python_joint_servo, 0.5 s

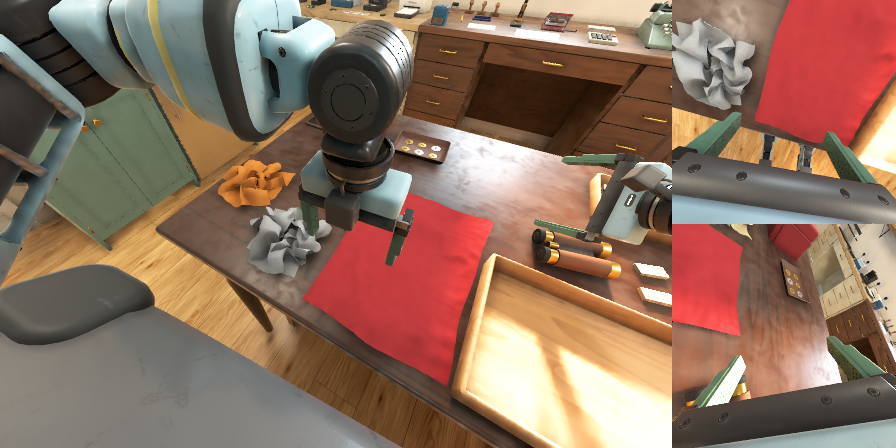R joints 100 47 -61 89 84 -43 -74, 702 -196 106, 60 60 -54, 67 0 74, 110. L joints 143 33 -95 119 106 -87 85, 420 103 136, 0 0 -100, 0 -100 0, 110. Torso joints 288. Base. Head 25 50. Camera 220 33 424, 58 27 -77, 42 -91 0
right.servo_j([1.744, 0.814, -1.063, 1.545, 1.462, -0.752, -1.300])
right.gripper.move(0.110)
left.servo_j([2.496, 0.569, -1.666, 2.078, 1.847, -1.512, 1.488])
left.gripper.move(0.110)
torso.move(0.288)
base.move(0.000, 0.000, 0.000)
head.move(0.436, 0.874)

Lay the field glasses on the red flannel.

right.servo_j([1.989, 0.714, -1.307, 1.394, 1.541, -1.142, -1.202])
